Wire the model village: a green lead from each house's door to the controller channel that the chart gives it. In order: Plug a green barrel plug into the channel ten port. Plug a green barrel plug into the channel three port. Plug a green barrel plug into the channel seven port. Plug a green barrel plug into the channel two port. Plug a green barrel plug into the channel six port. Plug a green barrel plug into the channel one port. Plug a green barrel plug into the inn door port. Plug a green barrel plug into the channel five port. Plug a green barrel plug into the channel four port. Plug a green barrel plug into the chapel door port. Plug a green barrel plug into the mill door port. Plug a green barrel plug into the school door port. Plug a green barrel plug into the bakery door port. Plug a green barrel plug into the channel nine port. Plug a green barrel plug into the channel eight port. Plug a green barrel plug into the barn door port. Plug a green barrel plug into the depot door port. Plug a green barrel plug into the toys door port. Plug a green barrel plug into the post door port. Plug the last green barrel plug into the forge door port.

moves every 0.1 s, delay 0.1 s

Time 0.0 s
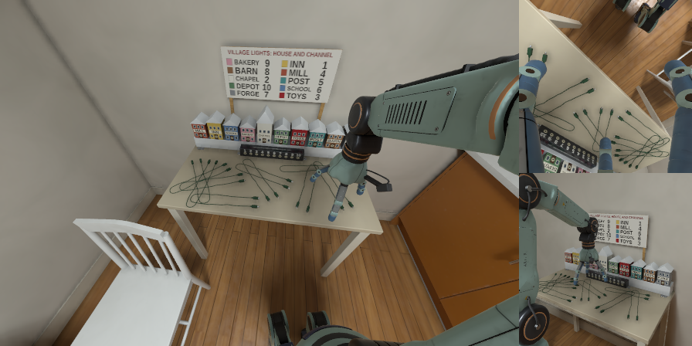C545 R559601328500600501401500485142t500418647i571541647m429541647e552506247

hold
B502502498
B508506494
B516512488
B524519482
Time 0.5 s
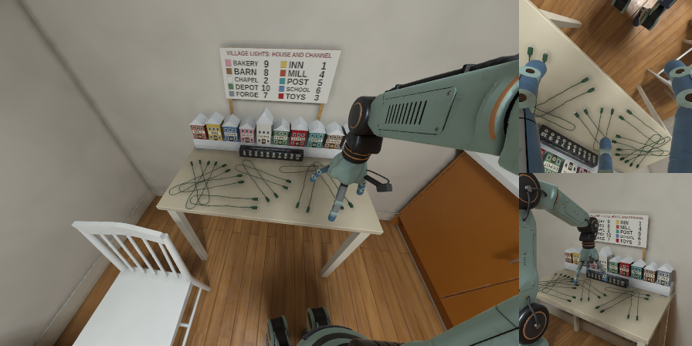C545 R559601328500600501401500485142t500418647i571541647m429541647e551506248

B531524477
B536528473
B540530470
B543532468
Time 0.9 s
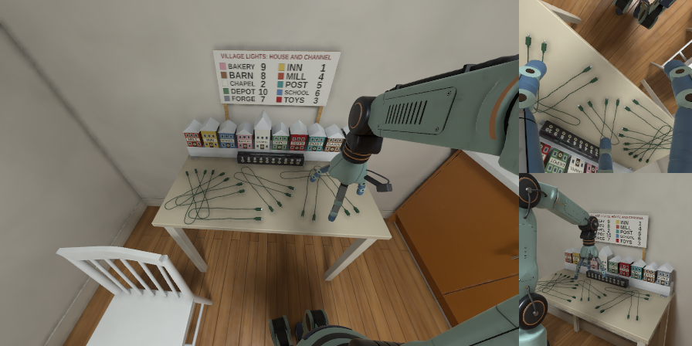C545 R559601328500600501401500485142t500418647i571541647m429541647e552506247

B545533467
B544534467
B542532469
B538529472
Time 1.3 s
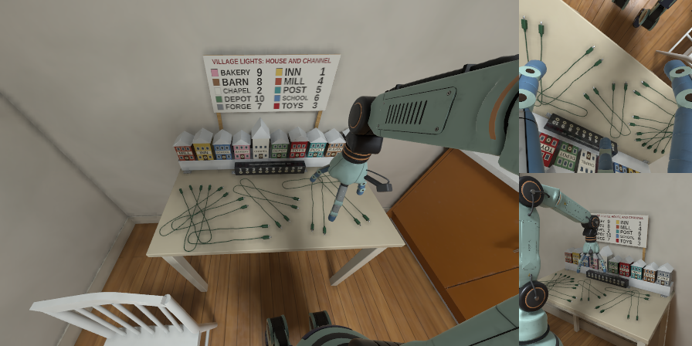C545 R559601328500600501401500485142t500418647i571541647m429541647e553506247

B533525475
B528521479
B520515484
B512510490
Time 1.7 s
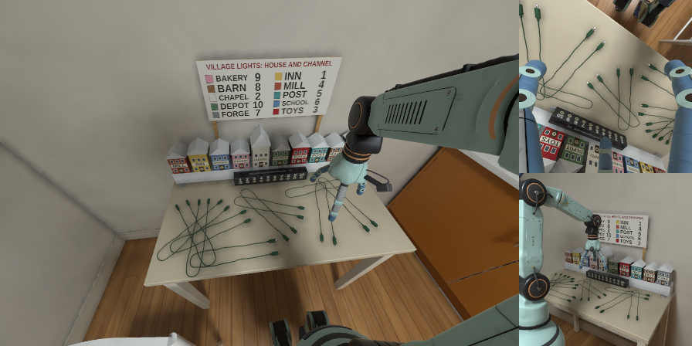C546 R559601328500600501401500485142t500418647i571541647m429541647e553506246

B505504496
hold
hold
hold
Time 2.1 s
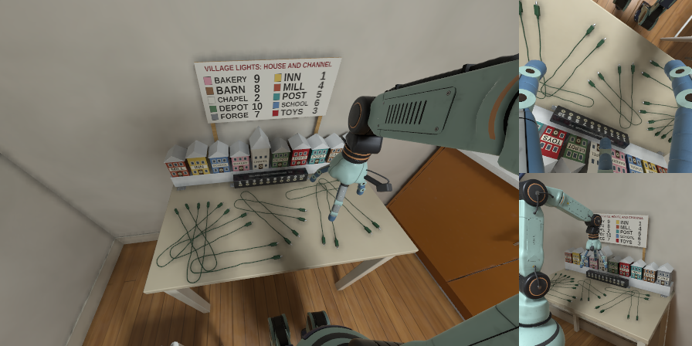C545 R559601328500600501401500485142t500418647i571541647m429541647e552506247

hold
R500499500t500505500i495497500m505497500
R501497500t500512500i490494500m510494500
R502498502t500511500i490494500m510494500
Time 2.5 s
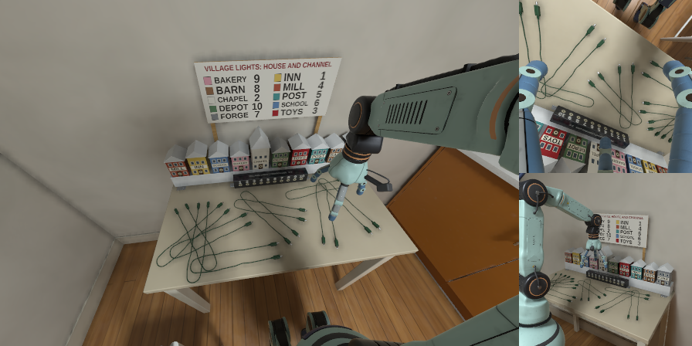C545 R559601328500600501401500485135t500424647i565538647m435538647e552506247

R504500503499500500500t500509499i491495499m509495499
R505502503496499500500t500506500i491495500m509495500
R505504503495498500500t500505500i490495500m510495500
R505506504494498500500t500506500i490494500m510494500
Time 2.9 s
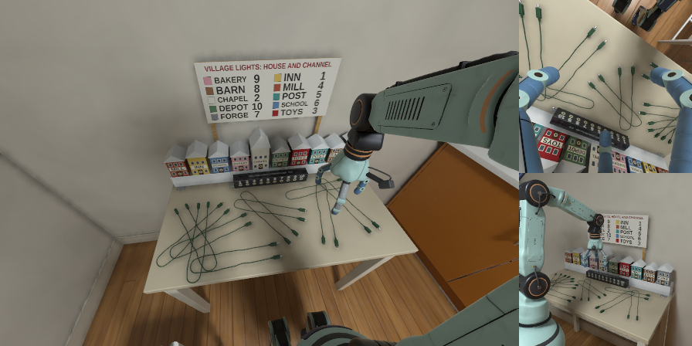C545 R561602329500600496401500484110t500434647i554531647m446531647e553506251

R506508504492498501500t500507500i490494500m510494500
R507510505492498501500t500508500i490494500m510494500
R507512506492498501500t500508500i490494500m510494500
R508514506490498502500t500508500i490494500m510494500
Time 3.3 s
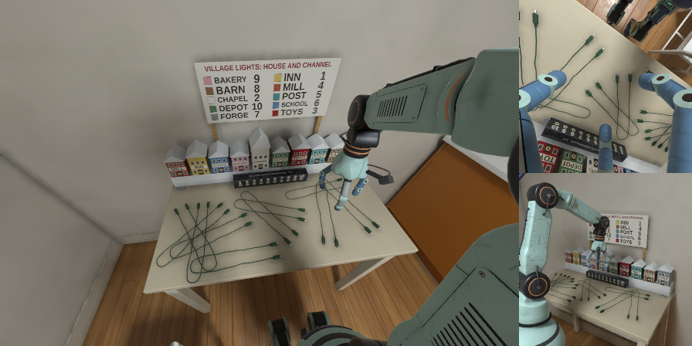C545 R564606331499599484402496481085t500444647i542524647m458524647e554509262

R509515506490498502500t500509500i490494500m510494500
R509517506490497502500t500509500i489494500m511494500
R508517505490497502500t500511500i489494500m511494500
R508517505490498502500t500512500i489494500m511494500
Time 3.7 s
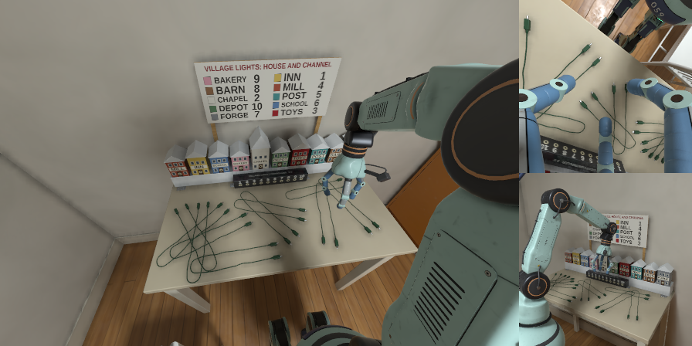C545 R568613333497595469403490479059t500455647i529517647m471517647e557515276

R509518506490498503500t500512500i489494500m511494500
R509519506490498503500t500512500i495497500m505497500
R508519505491498503500t500513500i495497500m505497500
R508518504491498503500t500513500i497498500m503498500
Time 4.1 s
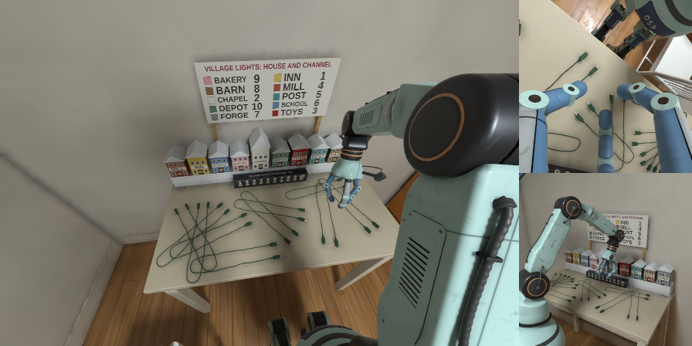C545 R571621335494589455404482478035t500471647i520512647m480512647e560523288

R508519504491498504500t500503499i494496498m506496498
R508520505491498504500t500510495i483490492m517490492
R508521505492498504500t500504499i495497498m505497498
R508521504492498504500t500511497i491495495m509495495
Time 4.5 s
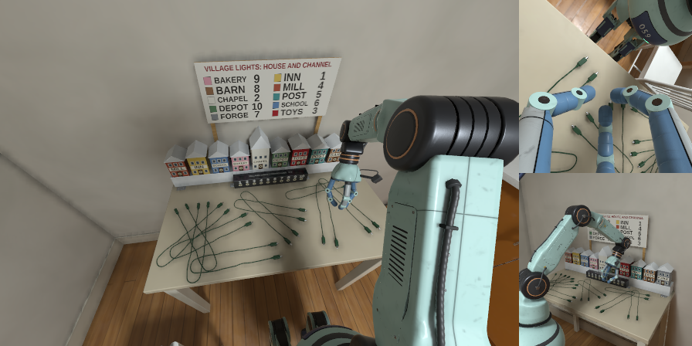C545 R575629337490581443406473478009t500482644i509505643m491505643e564533300

R507520503492498504500t500498503i509505504m491505504
R507521503492499503500t500497502
R507522503492499504500
R507522502493499504500
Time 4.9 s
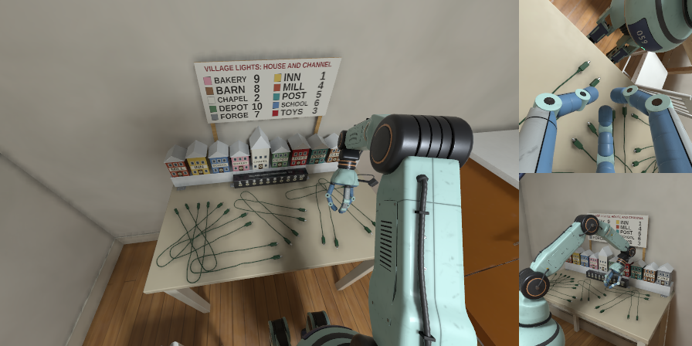C545 R578638338487573433409465480021t500480646i516509646m484509646e568545309

R507522502493498504500
R506521501493498504500
R505521501494499504500
R504520501495499503500
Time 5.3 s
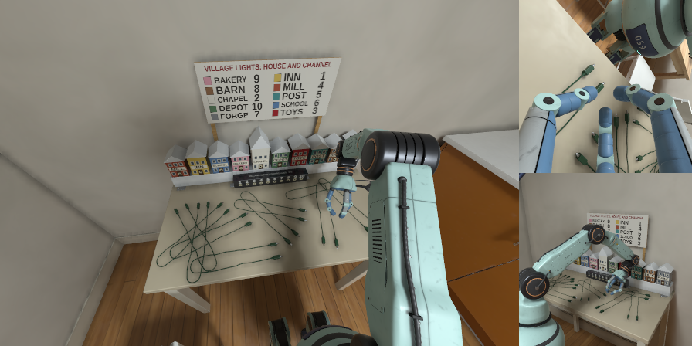C545 R581648338484565425411457482023t500480646i517510647m483510647e571557316

R503518500496499502500
R502517499497500502500
R502515499497500502500
R501513498497500501500
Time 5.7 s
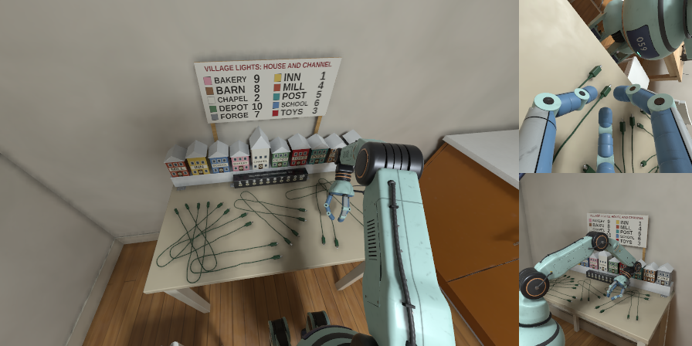C545 R582655338483560422413453484023t500480646i517510647m483510647e573566320

R500511498
R500509499499500500500
R500508499
R500506499499500500500
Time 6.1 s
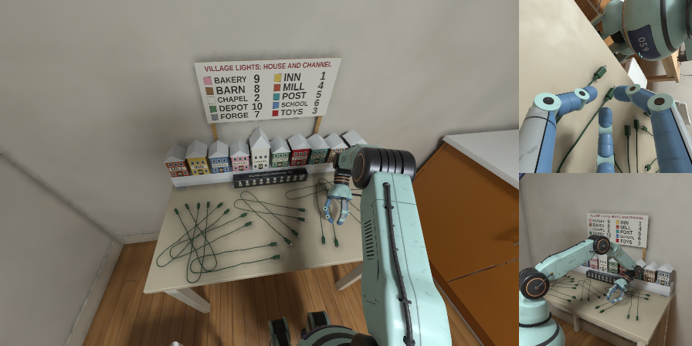C545 R582659337482558420413453485023t500480646i517510647m483510647e574569321

R500504499
hold
hold
hold
R500502487
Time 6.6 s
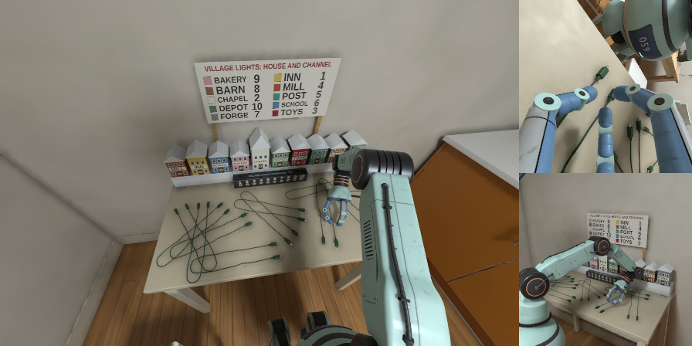C545 R582660337482557420413453485023t500480646i517510647m483510647e574570321

R499504475500499501500
R499506473
R499509477500499500500
R500512483
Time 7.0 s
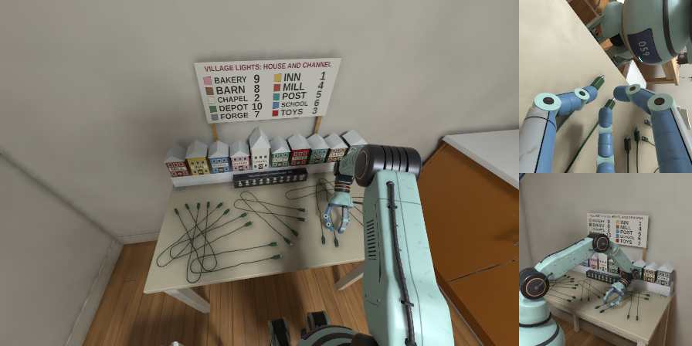C545 R581662327483557420414452484024t500480646i517510647m483510647e574564319

R500514488500499500500
R500513493
R500510497
R500505499
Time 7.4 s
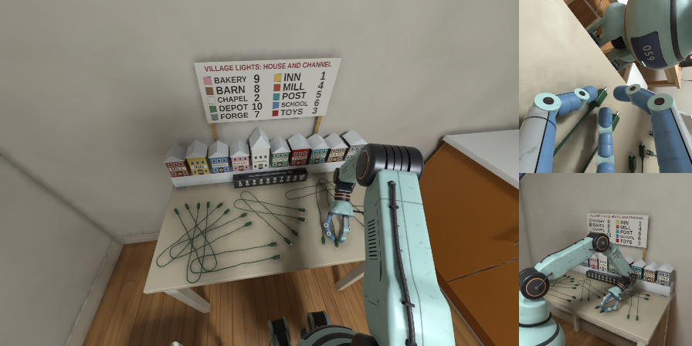C545 R581668323484557420414452484024t500480646i517510647m483510647e574566319

hold
hold
Rt500503501i496498500m504498500
R499501500
Rt500503501i496498500m504498500
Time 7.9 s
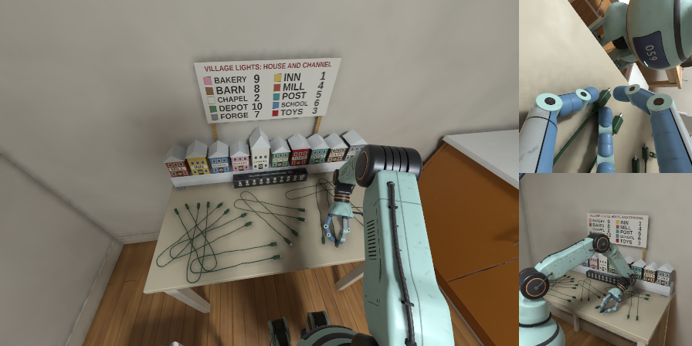C545 R581669322484557420414452483018t500484646i515509647m485509647e574566320

Rt500502499i496498498m504498498
Rt500509496i489493494m512493494
Ri489494494
Rt500506497i494496497m507495496
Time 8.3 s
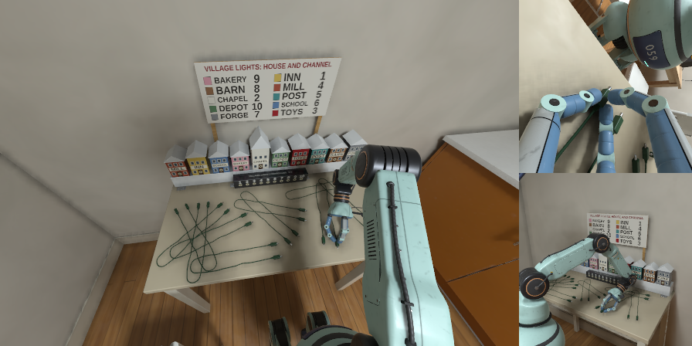C545 R581669322484557420414452483005t500487645i506503642m491508645e574566320

Rm504493497
Rt500506498m504492497
Ri499500500m504491497
Rt500506497
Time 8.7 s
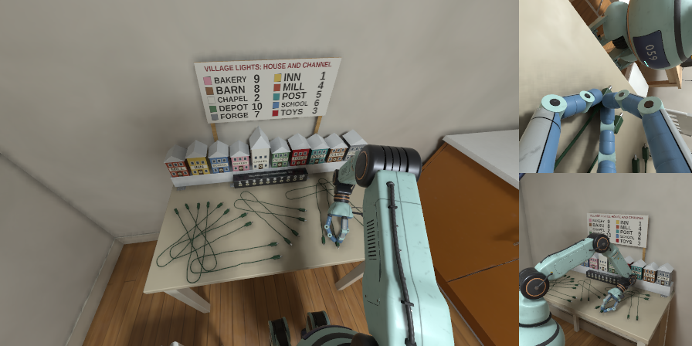C545 R581669322484557420414452484004t500487646i504502642m490508645e574566320

hold
R500497501t500505498i501501501m503493497
R500492502t500504498i502501501
R501485502
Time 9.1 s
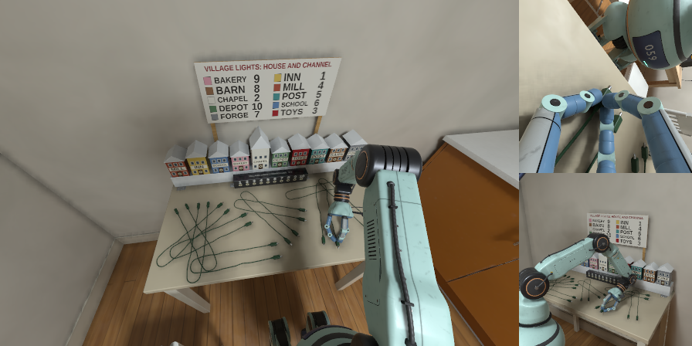C545 R581667323484557420414452483005t500486646i505503642m490508646e574565319

R501480502m502493498
R500483503
R500492501
Rt500506498m504493497
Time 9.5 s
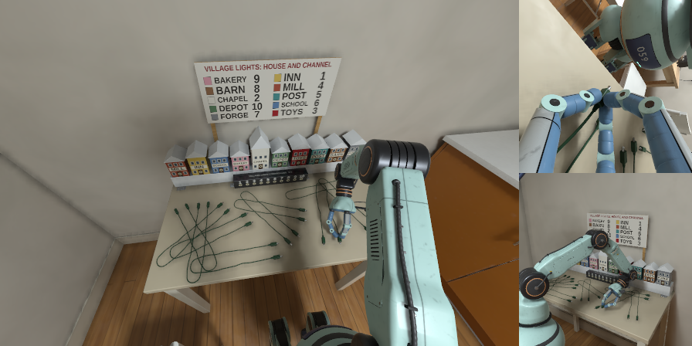C545 R581661324484557420414452483006t500486646i506503643m488507646e573561318

hold
hold
R500510500
R500519500
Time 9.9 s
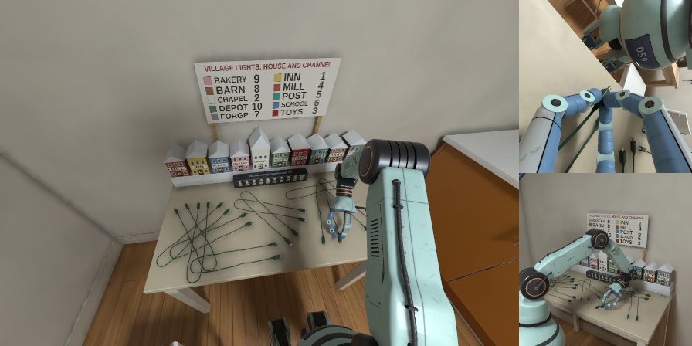C545 R581662324484557420414452483006t500486646i506503643m488507646e574562318

R500518501t500504498i501501501m503494497
R500513501
R500507500i502501501m502495498
R500502500
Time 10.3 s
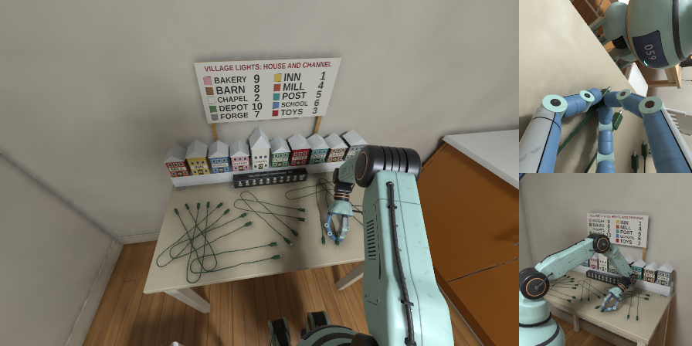C545 R581668324484557419414452484007t500486646i507504643m488507646e574567320

Ri500500499m503494498
Rt500505497i499499499m504494497
Rt500504498m504495497
R500499500t500501499i500500501m502499499
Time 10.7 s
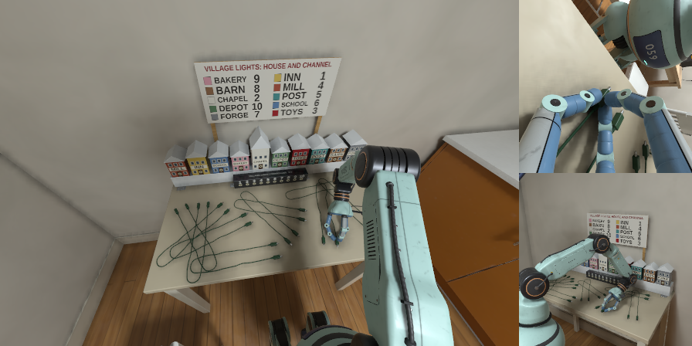C545 R581668324484557420414452484007t500486646i506504643m488507646e574567320

R500498500t500499500i502501501m499501500
Rt500497500i504502501m497502500
Rt500495500i505503500m496502500
Rt500496500
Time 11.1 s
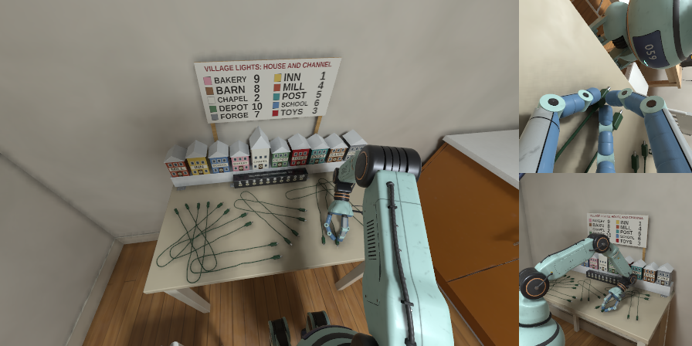C545 R581668324484557420414452484014t500483646i509505644m485509646e574566320

R500499500i504503501
R500494502501500500500i505503502
R501488505502500499500i505503502m499500500
R501479510503500499500i504502502
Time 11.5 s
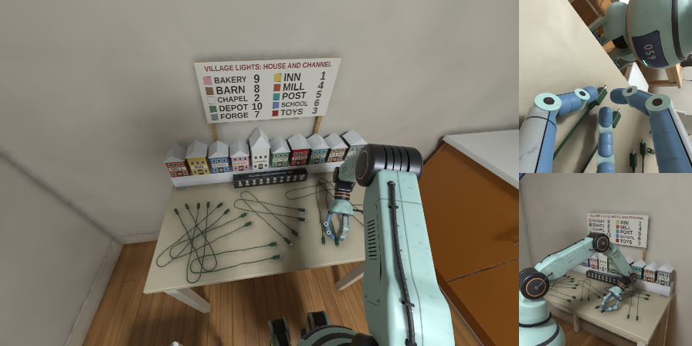C545 R582665325484559421413453483021t500481646i515508645m484510646e574564319

R502472517504500499500
R502473524503500499500
R501479529
R500496523497500501500
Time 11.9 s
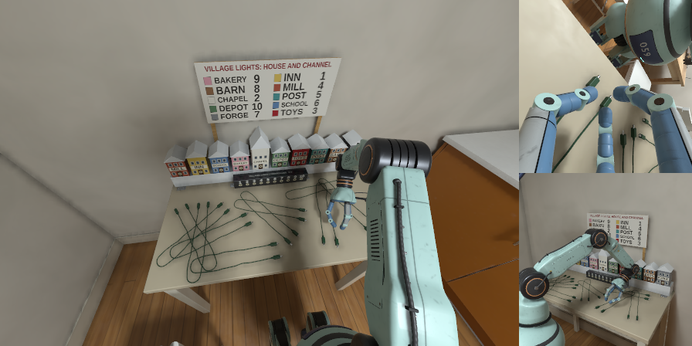C545 R582654335485562423413455481022t500481646i517510646m483510646e573561318

R499512513495500501500
R499517505496500501500
R499514500497500501500
R500507498
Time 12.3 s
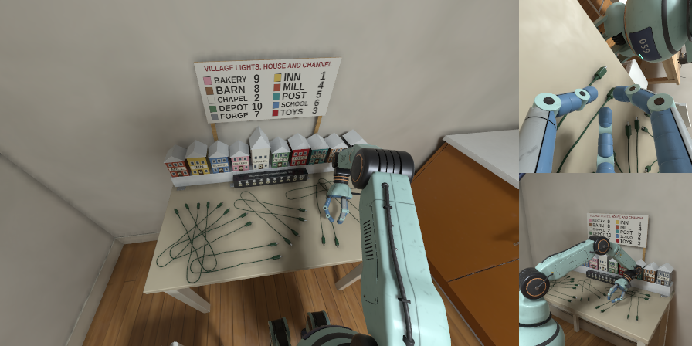C545 R582659338484557420414453483022t500481646i517510646m483510646e573571321

hold
R500500500
hold
R500501498
R500502487500499500500
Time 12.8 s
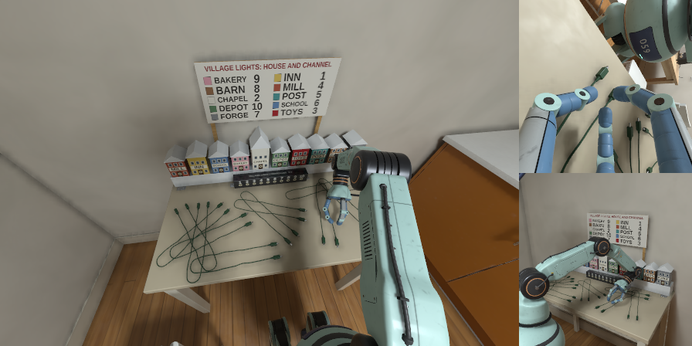C545 R582660337484557419414452484022t500481646i517510646m483510646e574571321

R499504476
R499507473500499500500
R499510477500498500500
R500513483
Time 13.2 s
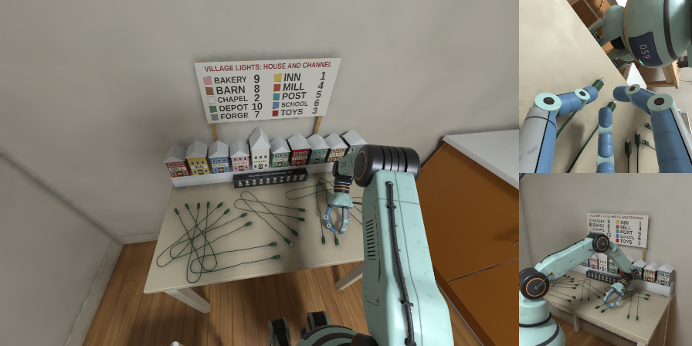C545 R582663327485557419414452482022t500481646i517510646m483510646e573565319

R500514488
R500512493
R500509497
R500505499
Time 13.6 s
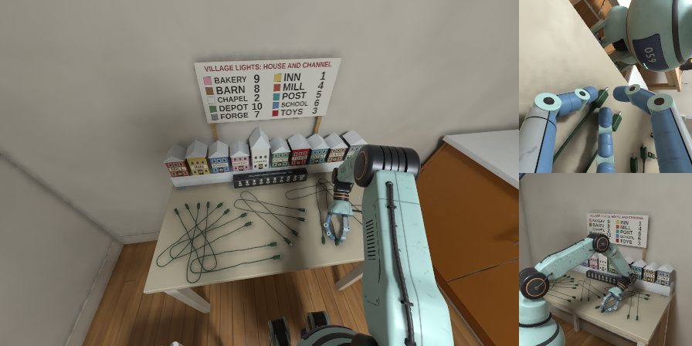C545 R582668323486557419414452482022t500481646i517510646m483510646e574567320

hold
Rt500498501
hold
Rt500502501i496498500m504498500
R499501499t500503501
Rt500503501m504498500
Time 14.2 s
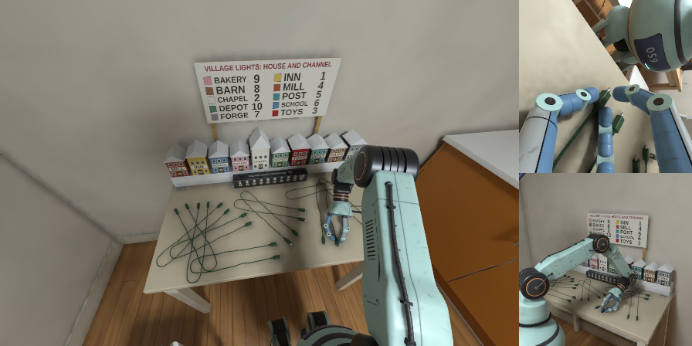C545 R582669323486557419414452481017t500484646i514508646m485508646e573567320

R499501499t500501500i497498499m503498499
Rt500508496i489494494m511494494
Rt500510495i486492492m514491492
Rt500508496i491495495m510493494
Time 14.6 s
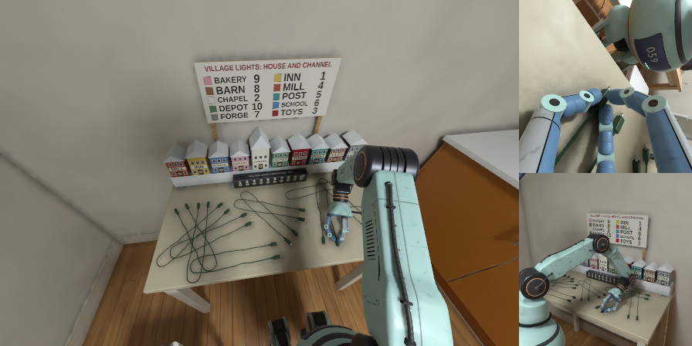C545 R581669323486557419414452481005t500487645i505503642m490508645e573567320

Rt500505498i499499500m504493497
R500499500t500506497m505492496
R500494501t500508497i499499500m506491496
R500488502t500508496i498499499m506490495
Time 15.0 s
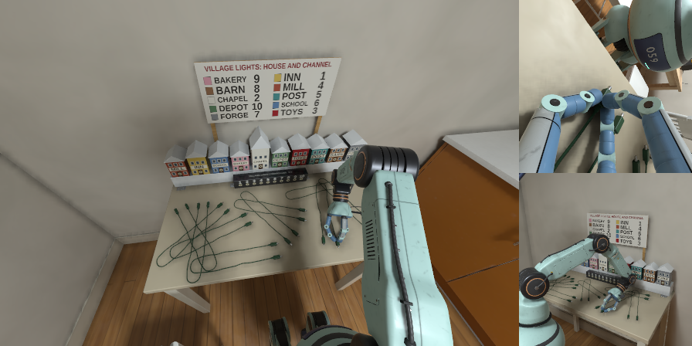C545 R581668323486557419414452481004t500487645i504502642m490508645e573566320

R501483503t500507496
R501481503t500506497i500501500m505491496
R500487502t500505498i501501501m504491497
Rm503491497
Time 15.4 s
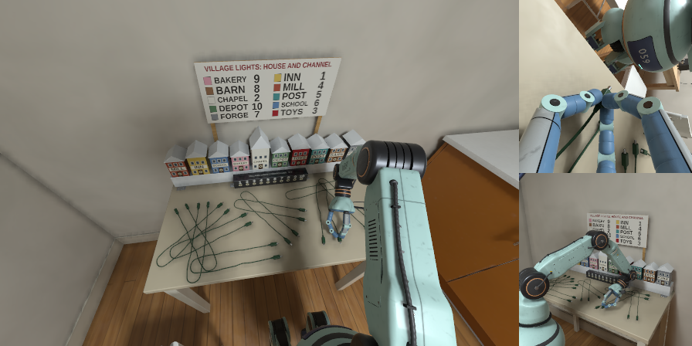C545 R582661324486557419414452481004t500487646i504502642m490508645e573562318

Rt500504498i504502502m500494498
R500500500t500504498m501495499
Rt500503499m501496499
R500499500t500504498m504495497
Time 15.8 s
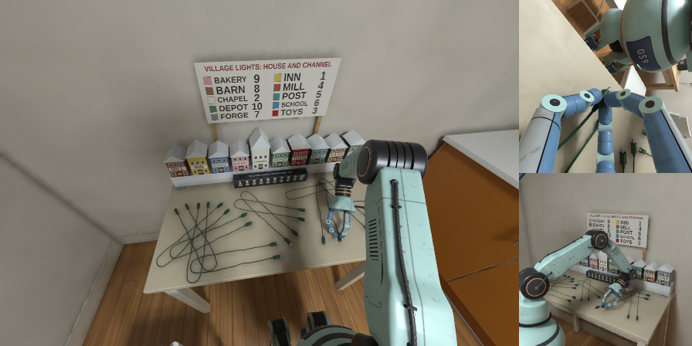C545 R582661324486557419414452481008t500486646i507504643m487507646e573562318

R500493501502500499500t500506497i496498498m509493495
R499486503504500498500t500508496i495497497m510492494
R497483505507502492500i495497497
R496483507511506486500m508491495
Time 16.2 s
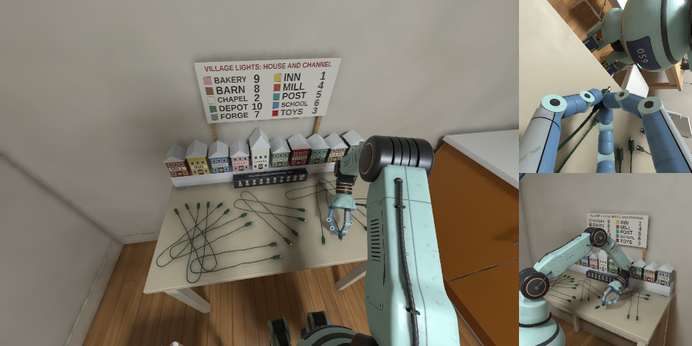C545 R581656325488563423411459480004t500487645i503502641m489507646e571555315

R495485508514509482500
R495488509516512480500
R494491510517514480500
R494492510518515481500
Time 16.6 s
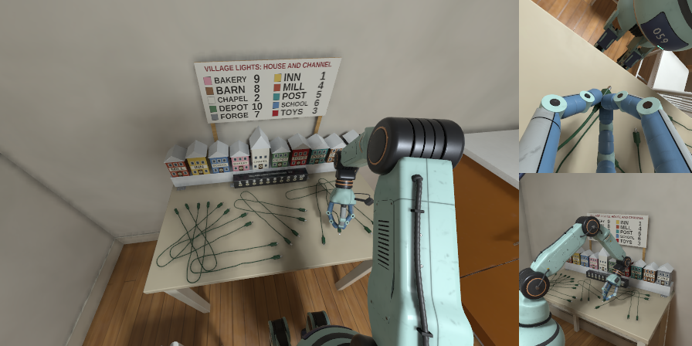C545 R579651330497581441401489490003t500487646i503501641m489507646e566540306

R494492511519516483500
R495493512520518485500t500509496i498499499m508489494
R494495512520519487500t500508497i499500500m507490495
R494496512519520489500t500509496i498499499m508489494
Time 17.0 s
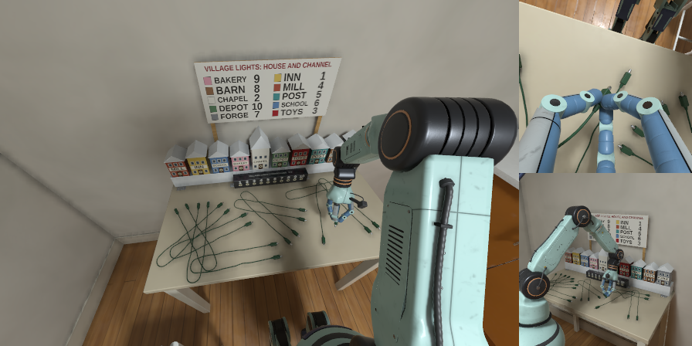C545 R577649336505594467402512518003t500487646i502501641m489507646e561529296

R494497512519521490500
R494497513520521492500t500508496i500499500m507490495
R494498513520522495500t500510495i498498498m510488493
R494499513520523497500t500512494i495497497m512487491
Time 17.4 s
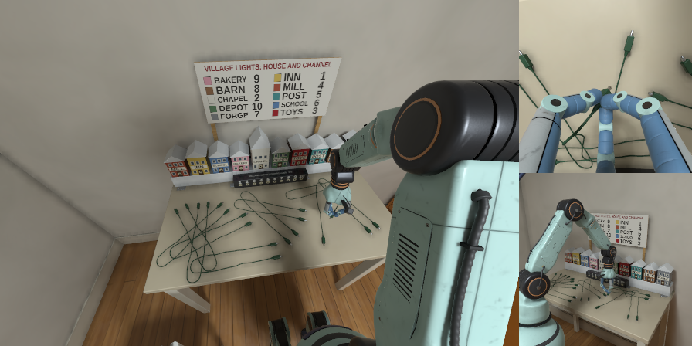C545 R574648343510599493415512552003t500487646i502501641m489507646e558522288

R494499514520523499500t500514493i493496495m514486489
R494500515519523502500t500516491i491495493m516484487
R494501515519523504500t500517490i489494492m519483485
R494501515519523505500t500518489i489494491m520482484
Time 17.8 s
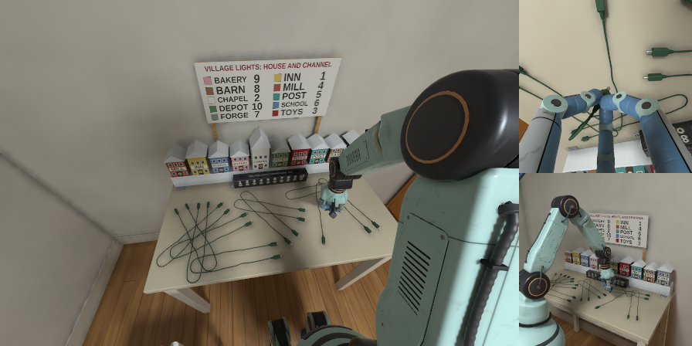C545 R571648350510598519439491579001t500488646i501500640m489507646e557519283

R493502515518523507500
R493503516518523509500
R494503516517523511500
R494504516517522513500
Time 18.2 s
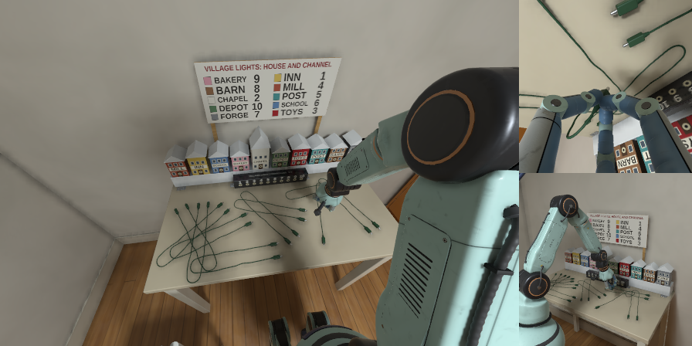C545 R568648357508591541473463589001t500488645i501500640m489507646e556519283

R494505517516522514500
R493505517516521516500
R493506517515519518500
R494507517515519519500
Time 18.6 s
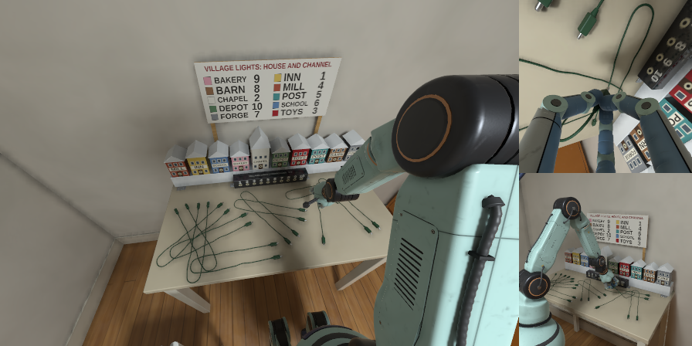C545 R566650366503581559512441580001t500488645i501500640m489507646e557522288

R494508518514518520500m519481484
R494508519513518521500
R495509519513517522500
R495510519512515523500
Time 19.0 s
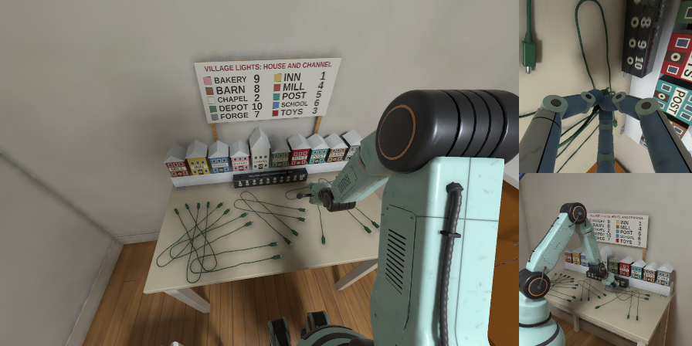C545 R563653374498568574551437559001t500488645i501500640m489507646e558529297

R494512520512514524500
R494514521511512523500
R494517522509509519500
R495519522507506514500
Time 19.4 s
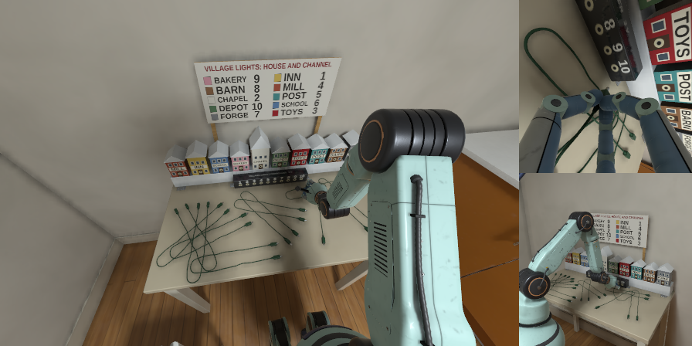C545 R560659383492554584579452538001t500488645i501500640m489507646e560541308

R496517519505503508500
R498513513
R499508507501499500500t500516491i492495494m516481486
Rt500512493i496498498m511484490
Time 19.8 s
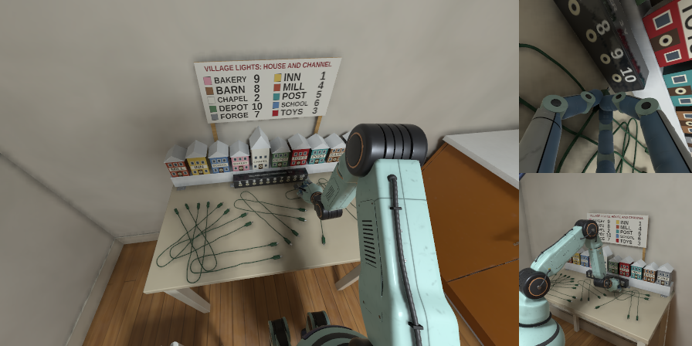C545 R559664390490549587583457535001t500488645i501500640m489507646e560549313

hold
Rt500513493
hold
R501499504499501500500
